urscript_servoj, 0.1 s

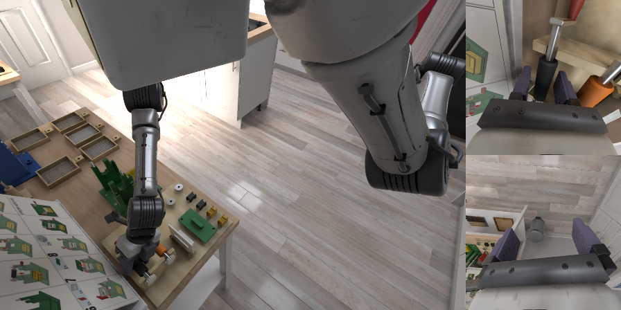R joints 34 20 -29 77 -145 96 -9, 575 -235 314, 3 7 -100, 52 -85 -4, 94. L joints -2 2 -115 70 22 -53 -150, -189 -69 67, -43 -13 -89, 85 26 -45, 42. Torso joints 691. Base. Camera -111 -393 721, 41 56 -72, 82 -57 3
servoj([0.5917, 0.3557, -0.5040, 1.3406, -2.5289, 1.6828, -0.1656]) # right
rq_move(0) # right
servoj([-0.0315, 0.0274, -2.0058, 1.2197, 0.3903, -0.9261, -2.6110]) # left
rq_move(140) # left
set_torso([0.691])
set_base([0.000, 0.000, 0.0000])

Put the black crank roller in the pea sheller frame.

rq_move(249) # left
